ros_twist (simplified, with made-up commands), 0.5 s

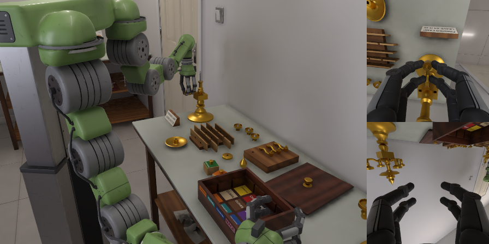R 544 -259 1005, 52 85 0, -85 52 0, 54, tips 18 -35 146, 18 35 147, -18 35 147, -18 -34 147. L 224 726 943, 4 -8 -100, -53 84 -9, 12, tips 18 13 146, 18 -15 146, -18 -10 146, -18 9 146. Base. Camera 406 -842 1495, -12 90 -42, 99 12 -2

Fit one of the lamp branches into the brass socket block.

right_twist: {linear: {x: 0.000, y: 0.000, z: 0.000}, angular: {x: 0.00, y: 0.00, z: 0.00}}
right_gripper: {position: 0.054}
right_thumb: {thumb_x: 0.000, thumb_y: 0.000, thumb_z: 0.000}
right_index: {index_x: 0.000, index_y: 0.000, index_z: 0.000}
right_middle: {middle_x: 0.000, middle_y: 0.000, middle_z: 0.000}
right_ring: {ring_x: 0.000, ring_y: 0.000, ring_z: 0.000}
left_twist: {linear: {x: 0.001, y: -0.002, z: -0.005}, angular: {x: 0.00, y: 0.00, z: 0.00}}
left_gripper: {position: 0.012}
left_thumb: {thumb_x: 0.000, thumb_y: 0.038, thumb_z: 0.018}
left_index: {index_x: 0.000, index_y: -0.052, index_z: 0.024}
left_middle: {middle_x: 0.000, middle_y: -0.048, middle_z: 0.024}
left_ring: {ring_x: 0.000, ring_y: 0.049, ring_z: 0.025}
cmd_vel: {linear: {x: 0.000, y: 0.000}, angular: {z: 0.000}}
